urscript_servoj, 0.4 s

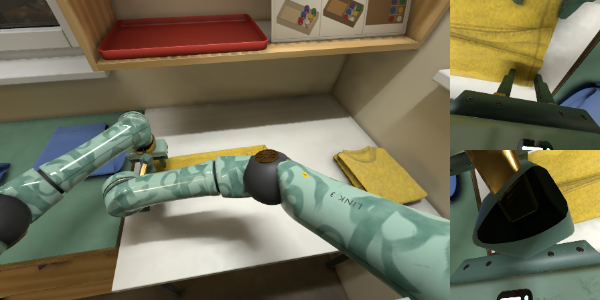R joints 74 -18 -101 62 67 -92 120, 488 156 779, 49 -1 -87, -1 -100 1, 41. L joints 66 23 -67 72 79 -95 -107, 600 163 778, 19 0 -98, -1 100 0, 40. Torso joints 286. Base. Head -9 49. Camera 164 -12 1318, 65 -10 -75, -15 -99 0
servoj([1.2914, -0.3216, -1.7639, 1.0835, 1.1636, -1.6048, 2.0947]) # right
rq_move(160) # right
servoj([1.1486, 0.4047, -1.1683, 1.2542, 1.3860, -1.6657, -1.8647]) # left
rq_move(161) # left
set_torso([0.286])
set_base([0.000, 0.000, 0.0000])
set_head([-0.1490, 0.8516])

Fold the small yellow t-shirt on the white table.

servoj([1.2915, -0.3011, -1.7628, 1.1035, 1.1650, -1.6024, 2.0919]) # right
rq_move(186) # right
servoj([1.1468, 0.3911, -1.1730, 1.2447, 1.3763, -1.6605, -1.8606]) # left
rq_move(187) # left
